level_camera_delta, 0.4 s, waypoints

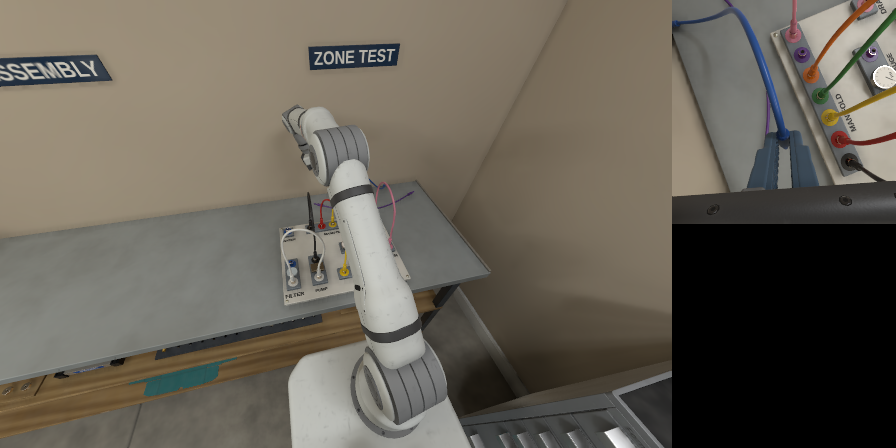R -35 481 712, 40 91 -4, -9 0 -100, 10. Base. Head -13 46. Camera 675, 0 72 70, 100 0 0

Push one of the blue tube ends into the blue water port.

R385550422496511470490 B500500500
